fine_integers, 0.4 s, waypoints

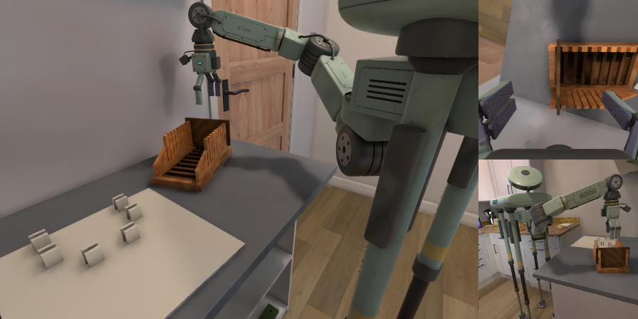R 749 107 203, 1 0 -100, -65 76 -1, 120. Base. Camera -27 477 379, 77 -48 -42, -54 -84 -2
74862,10731,20341,-10875,29353,-77,11987,0,0,0

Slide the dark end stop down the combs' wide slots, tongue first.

done
